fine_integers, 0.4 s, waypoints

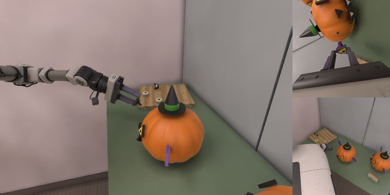R 608 -339 156, 26 -88 -41, 7 44 -90, 35. Base. Camera 93 -685 476, 77 45 -46, 48 -88 -6
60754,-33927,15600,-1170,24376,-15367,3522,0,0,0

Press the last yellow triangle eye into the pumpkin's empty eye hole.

58266,-36193,14801,-762,23893,-16361,0,-3,3,1
